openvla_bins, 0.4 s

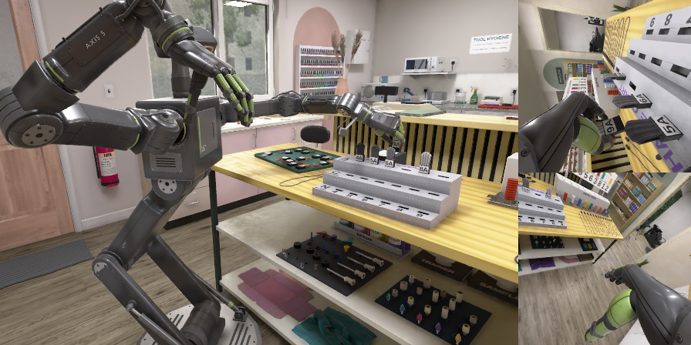R -78 -101 600, 2 96 28, 98 4 -22, 96, tips 15 -12 123, 21 106 124, 4 106 125, -13 107 122, -28 104 102. L 489 -108 1148, 65 55 52, -56 -11 82, 16, tips 15 -24 124, 16 -66 126, 6 -44 66, -10 -42 58, -21 -41 53. Base. Camera 421, -2 -96 -28

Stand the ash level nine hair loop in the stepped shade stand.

128 128 128 128 128 128 255 128 128 128 128 128 128 128 128 128 128 128 128 128 128 128 128 128 128 128 128 128 3 128 128 128 128 128 128 128 128 128 128 128 128 128 128 128 178 60 144
